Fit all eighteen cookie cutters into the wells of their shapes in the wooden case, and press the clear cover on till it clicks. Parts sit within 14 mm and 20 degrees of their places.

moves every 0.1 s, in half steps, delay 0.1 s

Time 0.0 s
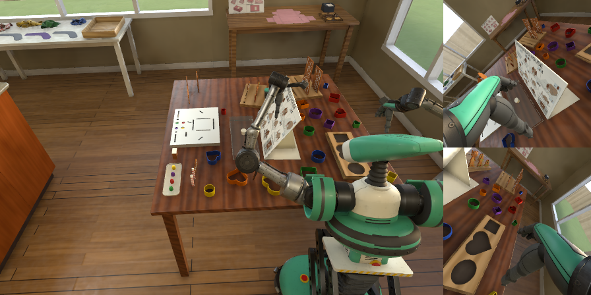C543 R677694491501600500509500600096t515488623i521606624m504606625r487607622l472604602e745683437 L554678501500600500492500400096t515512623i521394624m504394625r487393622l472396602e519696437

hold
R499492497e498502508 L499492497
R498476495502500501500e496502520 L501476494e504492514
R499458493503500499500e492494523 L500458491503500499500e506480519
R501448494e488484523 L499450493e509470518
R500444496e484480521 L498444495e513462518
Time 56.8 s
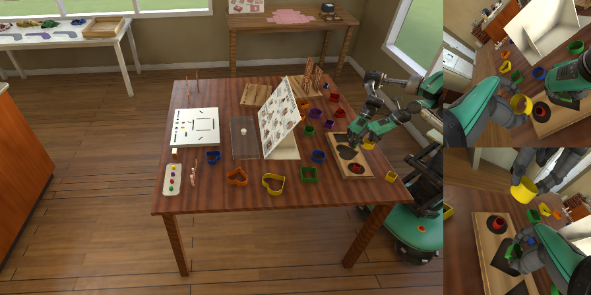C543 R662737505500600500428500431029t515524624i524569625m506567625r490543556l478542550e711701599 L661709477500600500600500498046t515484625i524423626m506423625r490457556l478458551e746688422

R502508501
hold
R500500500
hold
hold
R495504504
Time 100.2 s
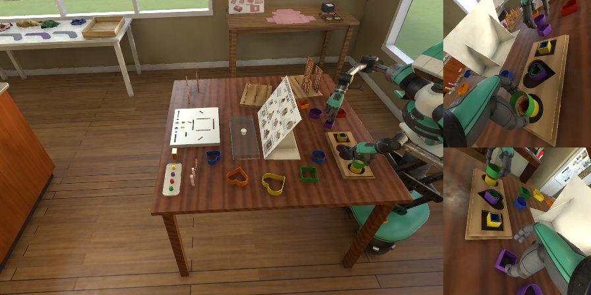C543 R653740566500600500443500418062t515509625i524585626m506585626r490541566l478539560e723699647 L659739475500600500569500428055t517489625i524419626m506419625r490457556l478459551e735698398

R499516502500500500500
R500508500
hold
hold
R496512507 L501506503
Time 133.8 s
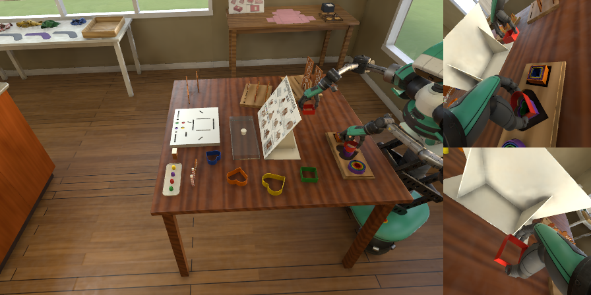C543 R620733581500600500400500503061t515508625i524583625m506584626r490542556l478542551e706696638 L659739507500600500569500428056t515490624i524419625m506419625r490457556l478458551e709692411

L499508502
L496518503
L497518501
L500512500
L500512500
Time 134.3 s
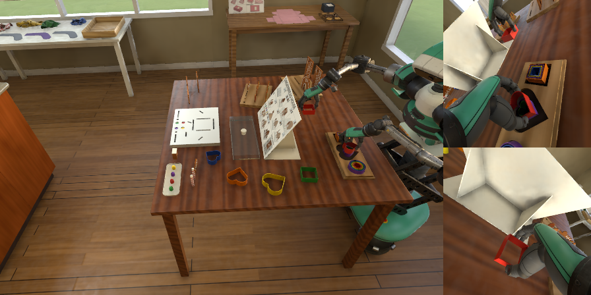C543 R620733581500600500400500503061t515508625i524583625m506584626r490542556l478542551e706696638 L659743507500600500569500428056t515490624i524419625m506419625r490457556l478458551e708693411

L500516500
L500520500
L503522499500498500500
L503520499
L500518500500498500500
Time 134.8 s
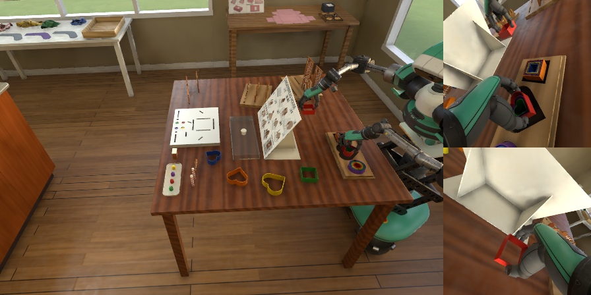C543 R620733581500600500400500503061t515508625i524583625m506584626r490542556l478542551e706696638 L659748507500600500570500428056t515490624i524419625m506419625r490457556l478458551e708695411

L500514500
L500508500t501491500i500504500m500505500
L500504500t500497500i500501500m500502500
L500506500t500501500i500499500m500499500
L501506498500498500500t500501500i500498500m500498500
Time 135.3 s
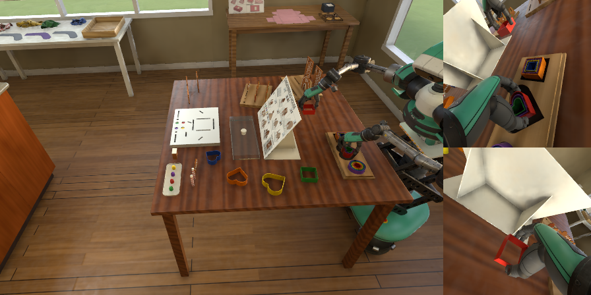C543 R620733581500600500400500503061t515508625i524583625m506584626r490542556l478542551e706696638 L659750507500600500570500429057t515491624i524418625m506419625r490457556l478458551e708696411

Lt500502500i500498500m500498500
Lt500502500i500497500m500497500
Lt500505500i500494500m500494500r500501501l500501501
Lt500503500r500501502
Lr500502506l500502505
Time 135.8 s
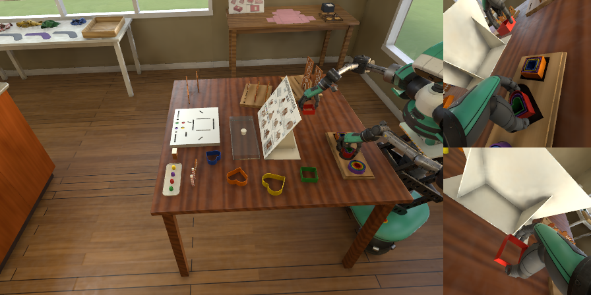C543 R620733581500600500400500503061t515508625i524583625m506584626r490542556l478542551e706696638 L659751507500600500571500429067t514495624i524413626m506413625r490457556l478459551e709697411

L500498500r500501504l500501504
L500486500t501501500r500503504l501502504
L500472500r500501505l501501503
L501462498l501501503
L500458496500496500500t500502500i499498500m500498500e502476496
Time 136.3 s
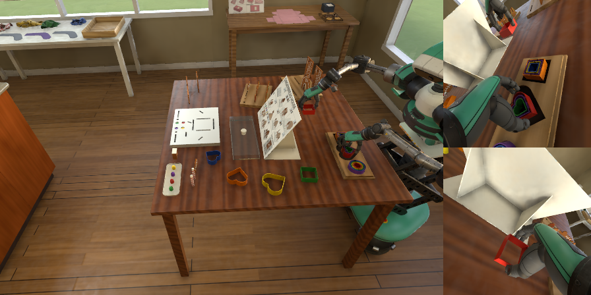C543 R620733581500600500400500503061t515508625i524583625m506584626r490542556l478542551e706696638 L659748507500600500571500429070t515496624i524411625m506411625r490460562l479461556e709696411

L495456479500492500500t500507500i499493500m500493500r500500502
L491458457500486500500t500506500l500499501
L483464433500478500500i500496500
L478470412500470500500
L474478394500462500500
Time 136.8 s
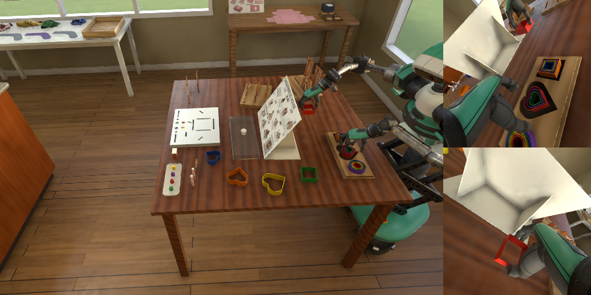C543 R620733581500600500400500503061t515508625i524583625m506584626r490542556l478542551e706696638 L656736495500600500580501440083t515502624i523404626m506404625r490460566l479461559e714691407

L472484381498454499500
Rt500513499i499494500m501495499r500501499 L471490379498450499500
L471496383500448500500
L472498386500448500500
L472498386498446499500
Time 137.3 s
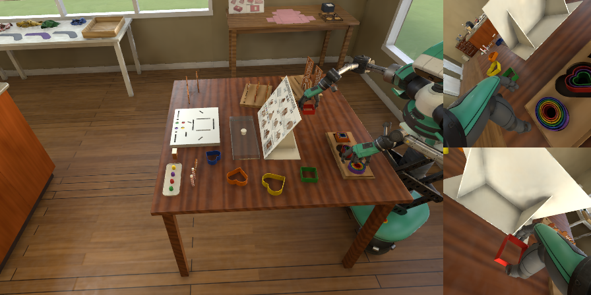C543 R620733581500600500400500503061t515508625i524584626m507584625r490542556l478542551e706696638 L649733467500600501597500476083t515502624i524404626m506404625r490460566l479461559e731690399

L472498386498446499500
L472498386498448499500
L471498383497448501500
L470498380497448501500
L471498383500454500500
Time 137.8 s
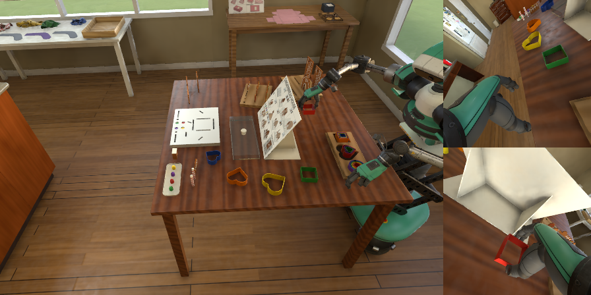C543 R620733581500600500400500503061t515508624i524584626m507584625r490543555l478542551e706696638 L641733435500600500597500526083t515502624i524404626m506404625r490460566l479461559e738690397

L471498388500458500500e493496501
L476498399497466501500e490492502
L478498416497476501500
L483498437497484501500
L489498456497490501500
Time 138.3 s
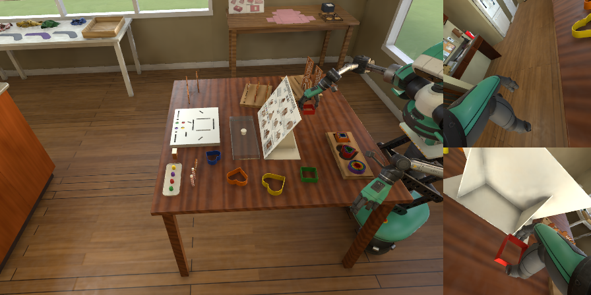C543 R620733581500600500400500503061t515508624i524584626m507584625r490543555l478542551e706696638 L634732406500600500581500558083t515502624i524404626m506404625r490460566l479461559e736690397

L494498477
L497500494500498500500
L500500500
hold
hold
B499502498
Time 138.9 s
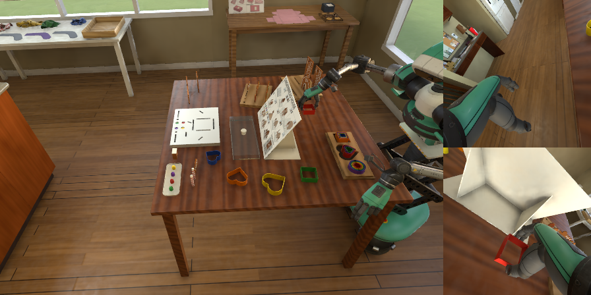C543 R620733581500600500400500503061t515508624i524584626m507584625r490543555l478542551e706696638 L632732400500600500578500562083t515502624i524404626m506404625r490460566l479461559e735690398

Rt502512500m499494499 B496507494
B492514489
B489520484
B486526480
B483531476
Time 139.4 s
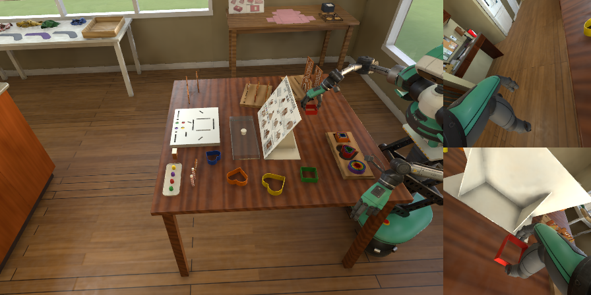C543 R625733581500600500400500506061t516508625i524584626m506584625r490543555l478542551e713696635 L632732399500600500580500560083t515502624i524404626m506404625r490460566l479461559e735690393

B481535472
Rt500512499 B479539469
B477543466
B475545464
B475547463
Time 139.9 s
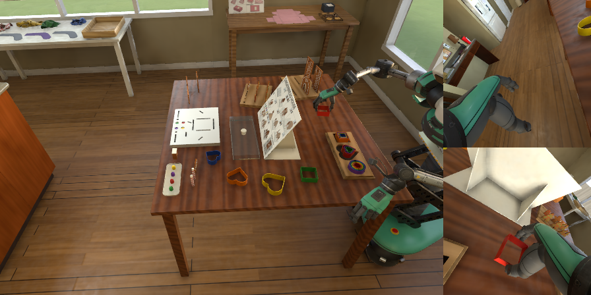C543 R643733576500600500401500517061t515508625i523584626m506584625r490543555l478542551e737696621 L630732395500600500586500551083t515502624i524404626m506404625r490460566l479461559e731690378

B475548463
B475548463
B475546463
B476544465
B477542467
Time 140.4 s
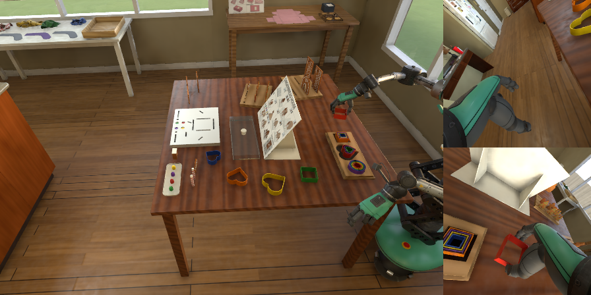C543 R666733568500600500405500531061t515508624i523584626m506584625r490543555l478542551e765696599 L627732390500600500593500538083t515502624i524404626m506404625r490460566l479461559e725690359

Rt499512499 B479539470
B482534473
B484529477
B487523481
B490517486
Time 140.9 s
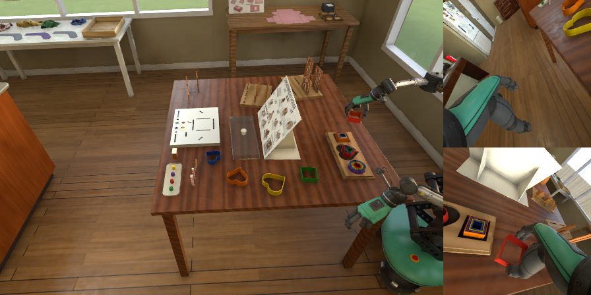C543 R682732559500600500409500541061t514508624i523584626m506584625r490543555l478542551e784696579 L624733387500600500596500528083t515502624i524404626m506404625r490460566l479461559e718690345

B493512491
hold
B499504497
B498510493
B496518487
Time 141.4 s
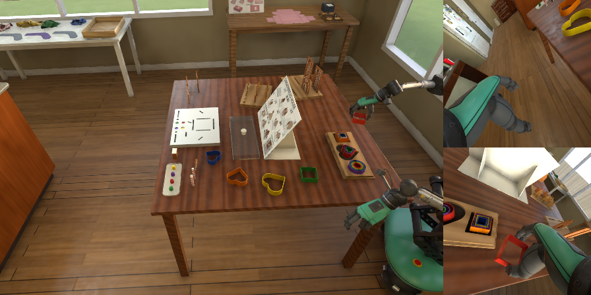C543 R686733556500600500410500544061t514508624i523583626m506584625r490543555l478542551e789696573 L623732386500600500597500525083t515502624i524404626m506404625r490460566l479461559e716690341

B494526482
B493533477
B492540472
B491545468
B490549465
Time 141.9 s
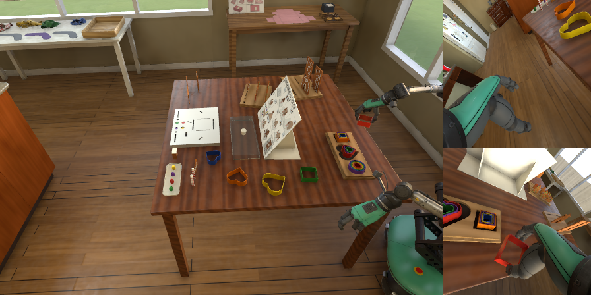C543 R693733549500600500414500550061t514508624i523583626m506584625r490543555l478542551e796696558 L616732384500600500599500517083t515502624i524404626m506404625r490460566l479461559e705690333

Rt502512500 B490551463
B489553462
B489554462
B490553463
B490550464
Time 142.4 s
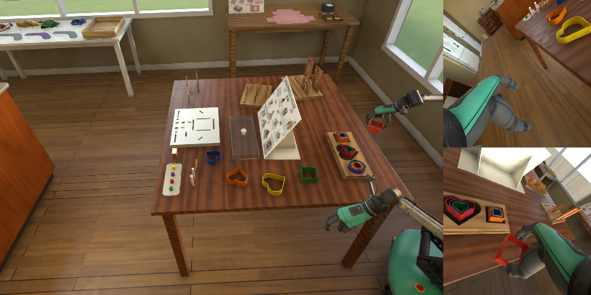C543 R702733535500600500422500562061t515508624i523584626m506584625r490543555l478542551e806696529 L604732382500600500600500503083t515502624i524404626m506404625r490460566l479461559e685690319

B490546467
B491541471
B493535475
B494528480
R501502503 B495521486
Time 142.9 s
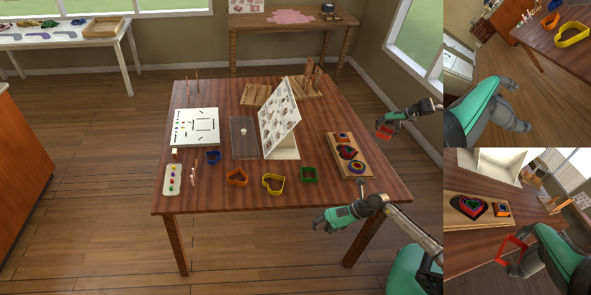C543 R708732522500600500429500570061t515508625i523584626m506584625r490543555l478542551e811696504 L593732382500600500600500492083t515502624i524404626m506404625r490460566l479461559e666690310

Rt500512499i500494499 B497512491
B500506496
B502508495
B504517487
B507528479
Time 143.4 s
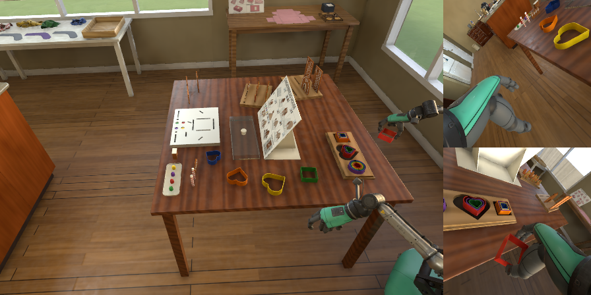C543 R710733518500600499432500573061t515508624i524583625m506584625r490543555l478542551e811696497 L589732383500600500599500488083t515502624i524404626m506404625r490460566l479461559e659690307

B511538473
B514547467
B515553461
B517558457
B518561454
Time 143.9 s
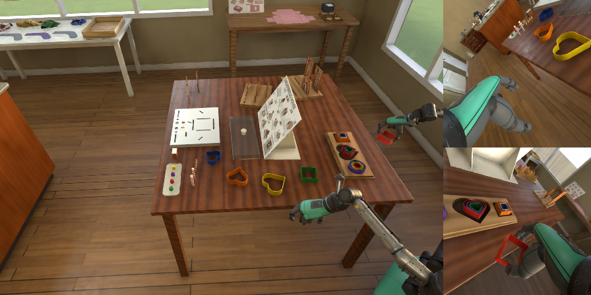C543 R707733514500600500439500580061t515508624i524583625m506584625r490543555l478542551e805696480 L574732390500600500598500478083t515502624i524404626m506404625r490460566l479461559e633690309

B519563453
B518563455
B517560457
B516554460
B514548465
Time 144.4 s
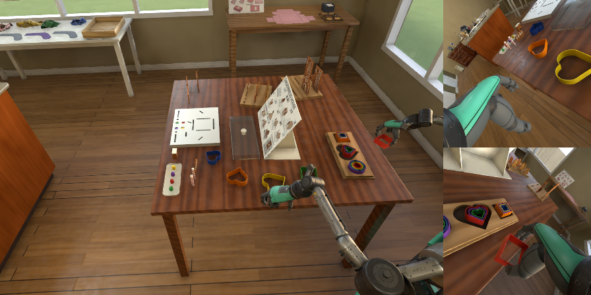C543 R700733506500600500455500589061t515508624i524583625m506584625r490543555l478542551e792696457 L547733410500600500592500460083t515502624i524404626m506404625r490460566l479461559e593690318

B511540471
B508530478
B505519486
B502509493
B503506495
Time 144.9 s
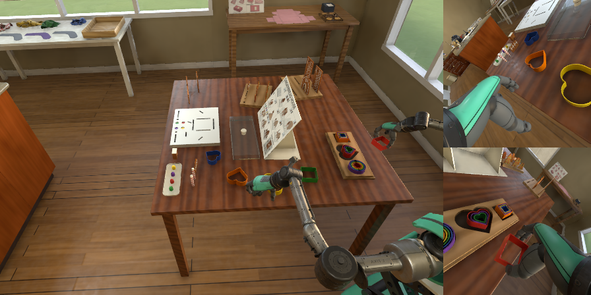C543 R696733503500600500464500593061t515508624i524583625m506584625r490543555l478542551e783696445 L534733422500600500588500452083t515502624i524404626m506404625r490460566l479461559e572690326

B508512490
B514522483
B519531476
B524538470
B528544464
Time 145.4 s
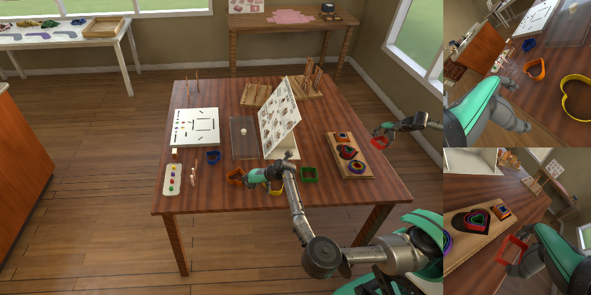C543 R695733504500600500469500595061t515508624i524583625m506584625r490543555l478542551e777696442 L528732432499600500585500447083t515502624i524404626m506404625r490460566l479461559e560690335

B532549459
B534552456
B536554455
B536555455
B535554457
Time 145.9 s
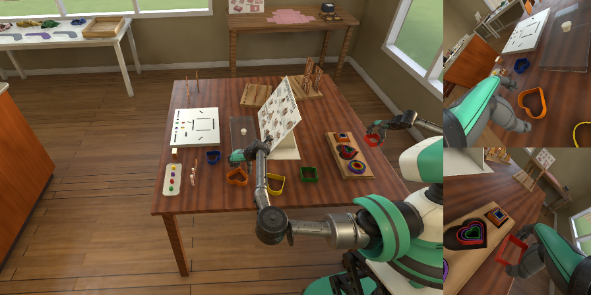C543 R688733509500600500485500599061t515508624i524583625m506584625r490543555l478542551e760696435 L512732464500600500576500434083t515502624i524404626m506404625r490460566l479461559e529690363

B532550460
B529545463
B524539468
B519531475
B514522482
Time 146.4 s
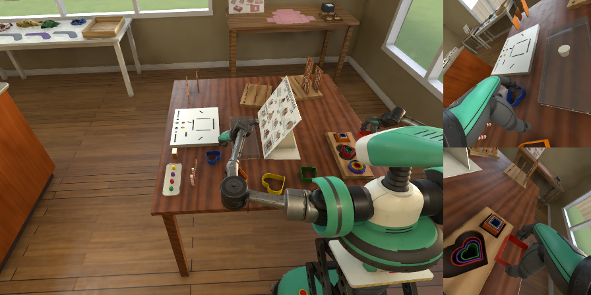C543 R682733515500600500499500600061t515508624i524583625m506584625r490543555l478542551e743696431 L501733496500600500565500424083t515502624i524404626m506404625r490460566l479461559e503690393

B508513489
hold
hold
hold
hold
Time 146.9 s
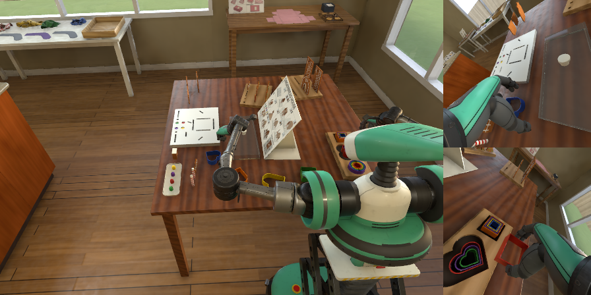C543 R681733516500600500503500600061t515508624i524583625m506584625r490543555l478542551e738696430 L500732504500600500562500422083t515502624i524404626m506404625r490460566l479461559e498690401

hold
R489500508 L488502501500498500500
R480498517 L477502497500494500500
R464498531 L459506497500486500500
R448500543500498500500 L445512498500478500500
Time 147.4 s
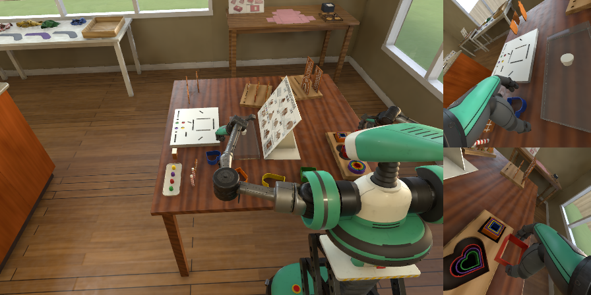C543 R680733518500600500503500600061t515508624i524583625m506584625r490543555l478542551e737696432 L498733504500600500563500423083t515502624i524404626m506404625r490460566l479461559e498690401

R435502556 L436516498500474500500
R429502562501498498500 L431520498500470500500
R436508552503498499500 L441526496500474500500
R453516538503498499500 L459530497500480500500
R474524520 L479528498
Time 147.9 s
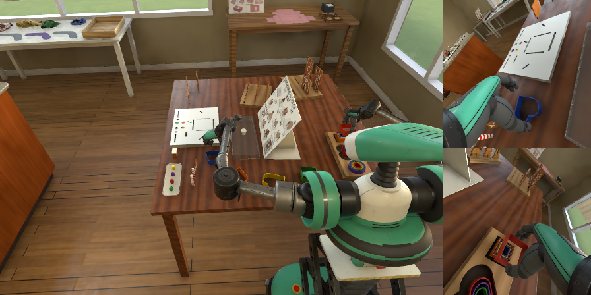C543 R663734533500600499501501600061t515508624i524583625m506584625r490543555l478542551e721698447 L481738503500600500580499440083t515502624i524404626m506404625r490460566l479461559e498691403

R489524508 L494524499502496501500
R499518502e500502500 L498516499
R500510500e503498499 L500508500
R500504500
R500504500
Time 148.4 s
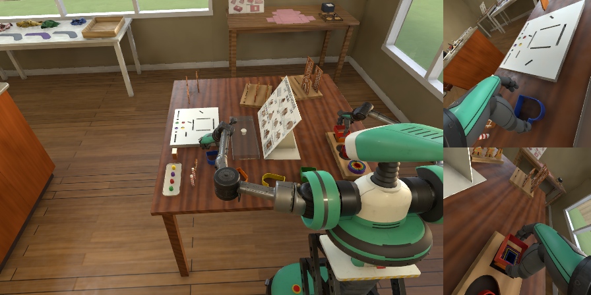C543 R659739536501600500501500600061t515508624i524583625m506584625r490543555l478542551e717699449 L478744503500600500583500444083t515502624i524404626m506404625r490460566l479461559e498692404

hold
hold
hold
R506502497 L500512496500498500500
R512504495 L499526493
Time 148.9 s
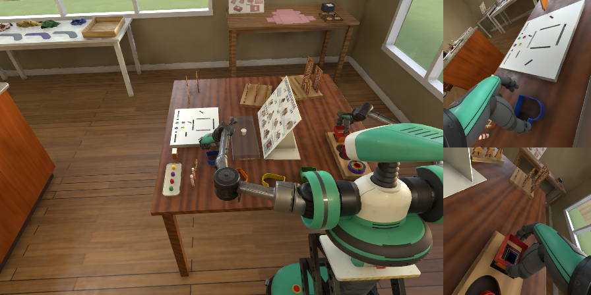C543 R659740536500600500500500600061t515508624i524583625m506584625r490543555l478542551e717699449 L478744503500600500583500444083t515502624i524404626m506404625r490460566l479461559e498692404

R514506496502502501500 L498532495
R514506496 L501532498t500498500i500502500m500503500
R508508497500502500500 L501526498t500492500i500508500m500508500
R503510499 L500516500t500488500i500511500m500512500
R500512500 Lt500489500i500511500m500512500
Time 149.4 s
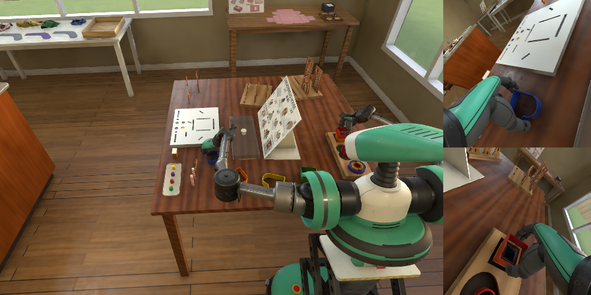C543 R662742535500600501502499600061t515508624i524583625m506584625r490543555l478542551e720700448 L478752502500600500584500445073t515498625i523409626m506409625r490460566l479461559e498694403

R500516500 Lt500499500i500501500m500501500
R500520500 Lt500495500i500501500m500501500r500499498l500500499
R501522498 Lt500490500i500502500m500502499r500500497l500500497
R501520498 L500500500t500489500i500504500m500504499l501500497
R500518500 Lt500488500i499506500m500507499r500500497
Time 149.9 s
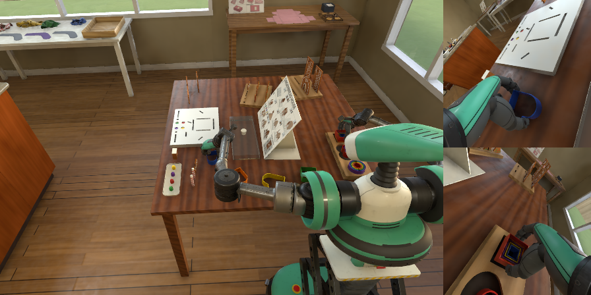C543 R662747535500600500502500600061t515508624i524583625m506584625r490543555l478542551e720702447 L478752502500600500584500445064t515492625i524413626m506414625r490460564l478461557e498694403

R500512500 Li499507500r500500497l501499498
R500508500t500509500i500495500m500496499 Ll500500498
R500504500t500503500i500498500m500498500 Lr500500497l500500498
R500504500t500499500i500501500m500501500 Lr500500497l500500498
Rt500499500i500502500
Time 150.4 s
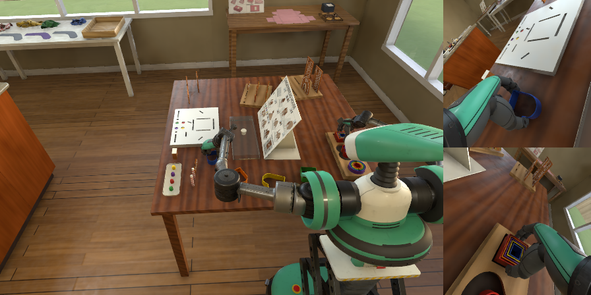C543 R662750535500600501502499600062t515507624i524584625m506584625r490543555l478542551e720704447 L478752502500600500584500445062t515492625i524414626m506414625r491460560l479460554e498694403

Rt500498500i500502500m500502500 Lt501489499r500499497l500499498
Rt500498500i500503500m500503500
Rt500496500i500505500m500505500r500499502l500499501
Rt500498500r500497503l500500503 Lr499499499l500499499
Rr500498506l500499504
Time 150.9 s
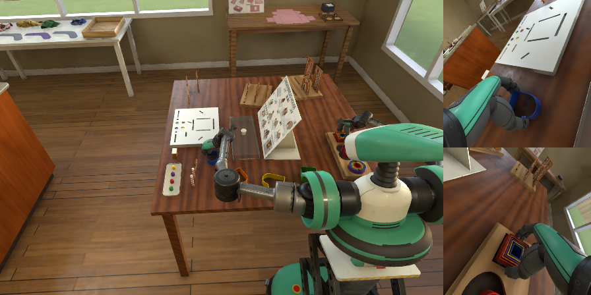C543 R662750535500600501502499600070t515504624i524589625m506589625r490542556l478541551e720704447 L478752502500600500584500445062t515492624i524414626m506414625r491459557l479459552e498694403

R501488498r500499504l501497504 L501494498
R501476498r500500503l501498505 L501486498r500498499
R502458501r500501504l500500503 L500472500
R503442504t500499500i500501500m500501500r500500504l500500503e500472504 L503462499
R511438510t500494500i500507500m500507500r500501503 L511460497498504499500
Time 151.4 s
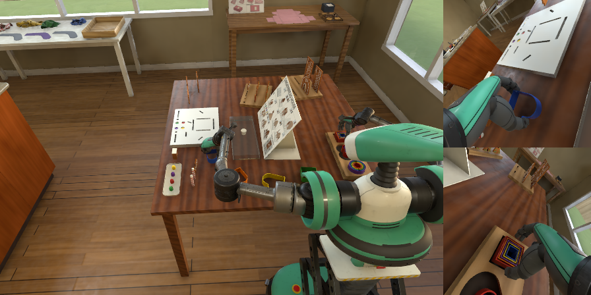C543 R662745535500600501502499600072t515503624i524590625m506590625r490540562l478539557e720702447 L478749502500600500584500445062t515492624i524414626m506414625r490457556l478458551e498693403

R520446517500502500500t500492500i500508500m500509500r500500502 L520462492497508501500
R535462528m500507500 L541466487499512502500
R546476538500502500500 L562466481500518500500
R552486543500502500500 L584464474500526500500
R551494545500502500500 L601464467500532500500
